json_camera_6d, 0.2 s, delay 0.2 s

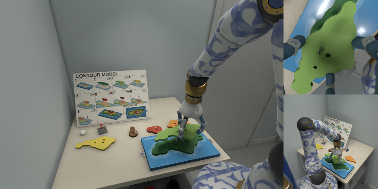R 198 157 622, -1 89 46, 34 44 -83, 84, tips 0 -54 146, 41 22 146, -44 24 146. Base. Camera 529, 1 -89 -46
{"arm": {"position": [0.198, 0.157, 0.622], "rotation": [0.941, -0.151, 0.303, 0.339, 0.437, -0.833], "gripper": 0.084, "thumb": [0.000, -0.054, 0.146], "index": [0.041, 0.022, 0.146], "middle": [-0.044, 0.024, 0.146]}, "base": [0.000, 0.000, 0.000]}

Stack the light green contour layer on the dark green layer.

{"arm": {"position": [0.198, 0.169, 0.628], "rotation": [0.941, -0.151, 0.304, 0.340, 0.434, -0.835], "gripper": 0.069, "thumb": [0.000, -0.031, 0.144], "index": [0.022, 0.005, 0.141], "middle": [-0.023, 0.006, 0.141]}, "base": [0.000, 0.000, 0.000]}
